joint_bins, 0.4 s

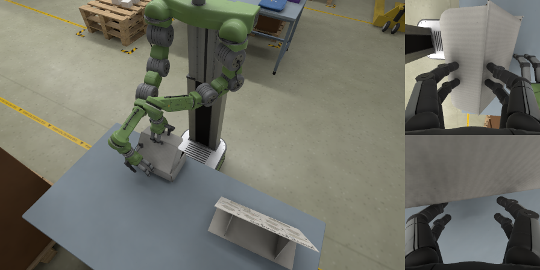R joints -8 25 30 35 54 -107 -50, 612 -41 865, -1 34 -94, -2 94 34, 90, tips 18 -53 147, 18 53 146, -18 52 147, -18 -53 147. L joints -28 -14 84 43 67 -155 -85, 448 -2 1004, -4 0 -100, 100 1 -4, 51, tips 19 33 146, 18 -33 147, -18 -33 147, -18 33 147. Torso joints 769. Base. Camera 974 479 1959, -54 -25 -80, -45 89 2

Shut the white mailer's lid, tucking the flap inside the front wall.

128 129 127 127 128 128 128 182 128 128 128 128 128 128 128 128 128 128 128 128 127 126 126 134 125 130 126 102 128 128 128 128 128 128 128 128 128 128 128 128 128 128 128 128
